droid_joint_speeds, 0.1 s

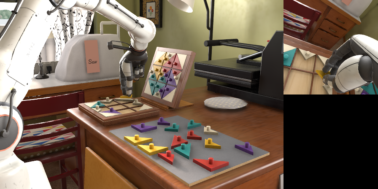R joints -31 29 82 23 56 -83, 586 452 79, 0 2 -100, 21 98 2, 2, tips 22 53 176, 34 77 178, 9 77 177, -15 61 80, -31 59 72. Torso joints 370. Camera 89 -664 371, 44 87 -24, 89 -45 0

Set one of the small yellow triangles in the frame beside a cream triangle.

[0.01, 0.05, -0.03, -0.09, 0.01, 0.24, 1.00, 0.000, 0.000, 0.000, 0.000, 0.000, 0.000, 0.000, 0.000, 0.000, 0.000, 0.000, 0.000, 0.000, 0.000, 0.000, 0.000]
